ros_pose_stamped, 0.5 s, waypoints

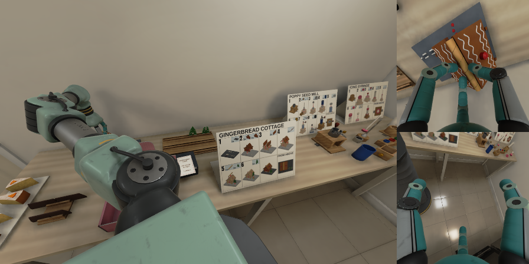R 233 -398 1253, 59 48 -65, 63 -78 0, 142, tips 0 -82 147, 71 41 147, -71 41 147. L -158 800 955, 0 -3 -100, -99 13 0, 24, tips 0 20 147, 17 -10 147, -17 -10 146. Base. Head 62 40. Camera 59 76 1444, 36 68 -64, 88 -47 0
right_pose: {position: {x: 0.2328, y: -0.3981, z: 1.2533}, orientation: {x: -0.856, y: -0.305, z: -0.394, w: 0.139}}
right_gripper: {position: 0.1421}
right_thumb: {thumb_x: 0.0000, thumb_y: -0.0818, thumb_z: 0.1467}
right_index: {index_x: 0.0707, index_y: 0.0408, index_z: 0.1467}
right_middle: {middle_x: -0.0707, middle_y: 0.0408, middle_z: 0.1467}
left_pose: {position: {x: -0.1579, y: 0.8003, z: 0.9546}, orientation: {x: 0.660, y: -0.751, z: 0.009, w: 0.009}}
left_gripper: {position: 0.0237}
left_thumb: {thumb_x: 0.0000, thumb_y: 0.0203, thumb_z: 0.1472}
left_index: {index_x: 0.0169, index_y: -0.0097, index_z: 0.1467}
left_middle: {middle_x: -0.0171, middle_y: -0.0099, middle_z: 0.1465}
base: {forward: 0.0000, left: 0.0000, turn_left: 0.000}
head: {pan: 1.083, tilt: 0.700}

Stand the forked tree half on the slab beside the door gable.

right_pose: {position: {x: 0.2325, y: -0.3981, z: 1.2534}, orientation: {x: -0.856, y: -0.306, z: -0.393, w: 0.140}}
left_pose: {position: {x: -0.1491, y: 0.7991, z: 0.9967}, orientation: {x: 0.625, y: -0.780, z: -0.011, w: 0.031}}
left_gripper: {position: 0.0273}
left_thumb: {thumb_x: 0.0000, thumb_y: 0.0219, thumb_z: 0.1462}
left_index: {index_x: 0.0190, index_y: -0.0108, index_z: 0.1467}
left_middle: {middle_x: -0.0191, middle_y: -0.0109, middle_z: 0.1465}
base: {forward: 0.0005, left: -0.0001, turn_left: 0.000}
